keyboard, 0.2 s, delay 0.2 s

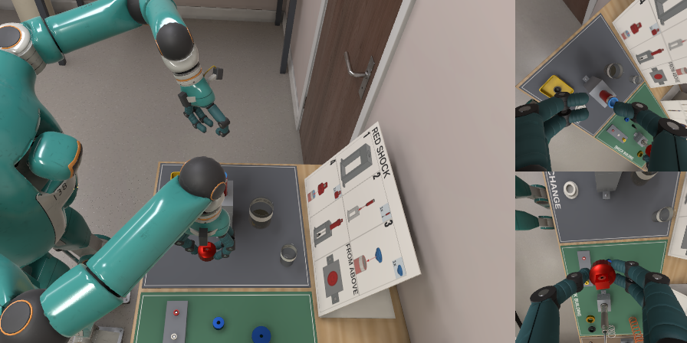R -51 736 375, -1 100 0, 100 1 2, 29, tips 0 -23 145, 12 22 147, -12 23 146. L -54 693 662, 33 93 -14, 68 -34 -65, 31, tips 0 25 130, 12 -23 130, -12 -23 131. Base. Camera 972, 6 78 62, 100 -7 0

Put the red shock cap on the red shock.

R> d1 r1 w40 l5 x14 L> a4 r4 w17 i2 e9 l6
